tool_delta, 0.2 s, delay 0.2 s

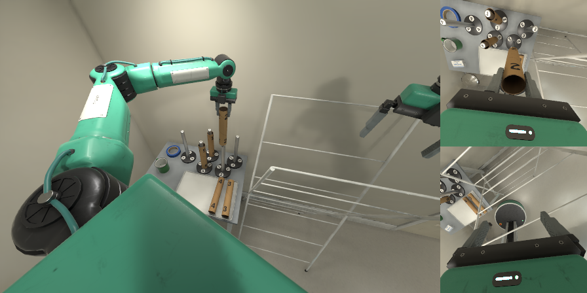R 421 252 249, 0 100 0, 82 0 -57, 110. L 16 411 597, 0 100 0, 97 0 -25, 42. Base. Head 35 47. Camera 913, 0 73 68, 100 0 0

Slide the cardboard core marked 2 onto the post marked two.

R501500500 L500503539500500500496 B500500500 E500499
